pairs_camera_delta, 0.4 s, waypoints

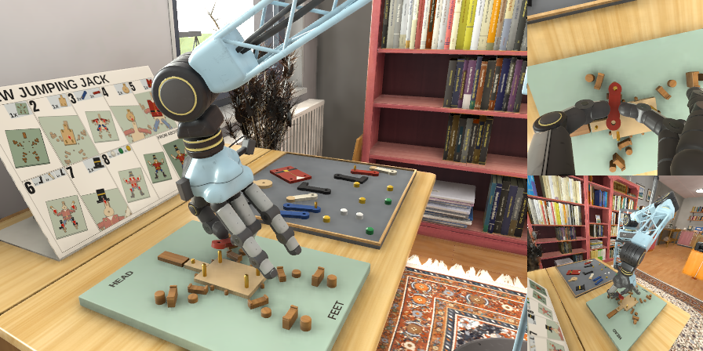R -57 110 728, 18 86 48, 74 21 -64, 12, tips 0 -20 158, 30 116 163, 0 16 161, -30 117 164. Base. Camera 421, -1 -94 -35

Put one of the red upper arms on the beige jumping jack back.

position x=+0 y=+1 z=+1 rotation rx=+10.3 ry=+2.7 rz=-9.2 grip=-3 thumb thumb_x=+0 thumb_y=+1 thumb_z=-1 index index_x=+0 index_y=+0 index_z=+0 middle middle_x=+0 middle_y=-1 middle_z=-1 ring ring_x=+0 ring_y=+3 ring_z=-3 | base forward=+0 left=+0 turn_left=+0.0
